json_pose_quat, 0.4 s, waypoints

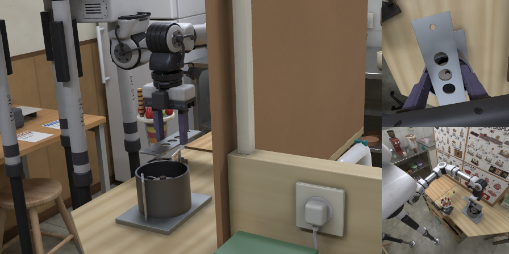R 547 -399 166, 0 0 -100, 99 -13 0, 51. Base. Camera 1065 -1463 551, -39 87 -29, 92 39 -6
{"arm": {"position": [0.547, -0.399, 0.166], "rotation": [0.001, 0.753, 0.658, -0.001], "gripper": 0.051}, "base": [0.000, 0.000, 0.000]}

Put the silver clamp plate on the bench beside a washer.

{"arm": {"position": [0.572, -0.288, 0.143], "rotation": [0.001, 0.756, 0.655, -0.001], "gripper": 0.042}}
